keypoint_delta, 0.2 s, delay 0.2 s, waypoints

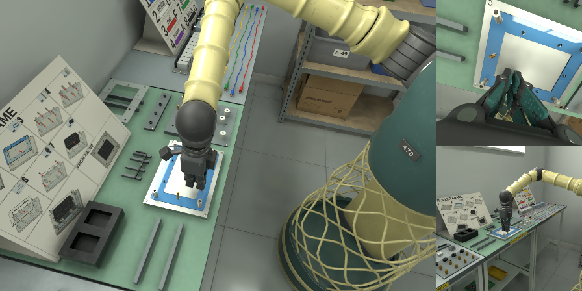R -18 652 403, 0 100 0, 22 0 98, 5. Base. Camera 1568, 5 77 63, 100 -6 0

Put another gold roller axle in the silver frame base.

R500503500500499504498499495 B500500500
